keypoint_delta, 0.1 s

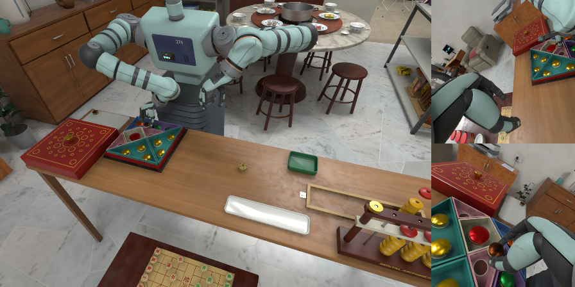R -304 648 795, -14 95 -26, -89 0 45, 12, tips 13 22 104, 13 57 105, 6 37 55. L -14 425 608, 0 100 0, 95 0 32, 23, tips 13 -14 104, 12 -65 105, 5 -36 62. Base. Camera 727, -1 70 72, 100 1 0

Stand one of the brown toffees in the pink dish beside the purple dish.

R505513496497499505517500491t500505499i501495499m500500500 L500500500495500498503500501t500500500i500500500m500500500 B500500500
